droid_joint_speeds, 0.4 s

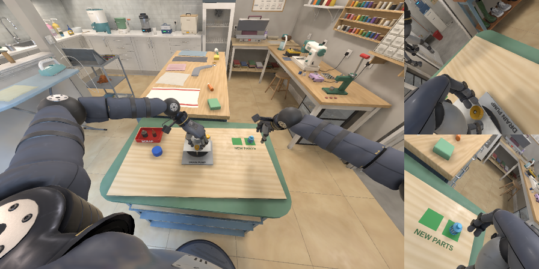R joints 82 25 -90 79 -123 57 -132, 666 -66 163, 0 0 -100, 97 26 0, 59, tips 14 9 124, 24 84 126, 6 83 125, -10 40 66, -21 39 59. L joints 88 58 -105 98 118 -49 -56, 500 213 140, 0 0 -100, -15 99 0, 28, tips 15 -26 124, 24 -68 125, 7 -68 125, -10 -39 65, -21 -38 58. Torso joints 793. Base. Head 22 46. Camera 125 31 646, 65 26 -72, 38 -93 0

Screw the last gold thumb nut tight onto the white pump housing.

[0.00, 0.00, 0.00, 0.00, 0.00, 0.00, 0.01, 0.39, 0.000, 0.000, 0.000, 0.000, 0.000, 0.000, 0.000, 0.000, 0.000, 0.000, 0.000, 0.000, 0.000, 0.000, 0.000, 0.32, 0.14, -0.47, 0.50, -1.30, 0.63, 2.18, 0.71, 0.000, 0.000, 0.000, 0.000, 0.000, 0.000, 0.000, 0.000, 0.000, 0.000, -0.002, 0.001, 0.000, -0.002, 0.002, 0.000, 0.000, 0.000, 0.000, 0.00, 0.00]
